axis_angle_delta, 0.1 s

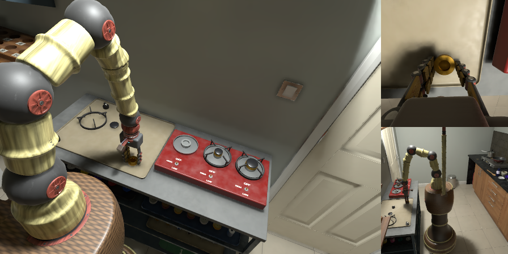R 432 -32 32, 1 0 -100, -4 -100 0, 50. Base. Camera -166 -377 912, 72 11 -68, 28 -95 14

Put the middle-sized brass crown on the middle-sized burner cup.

position: 0.0 0.0 0.8; gripper: 4.1
base: 0.0 0.0 0.0
